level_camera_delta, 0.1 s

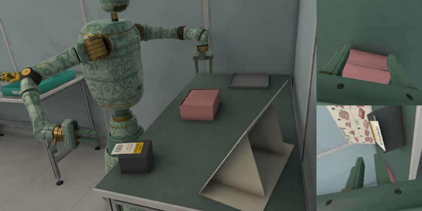R -304 471 902, 98 17 -12, -15 98 11, 20. L 221 433 1515, 0 100 0, 94 1 -34, 70. Base. Camera 595, -4 38 92, 99 12 0

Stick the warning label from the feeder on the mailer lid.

R507505492491498495500 L500500500 B500500500
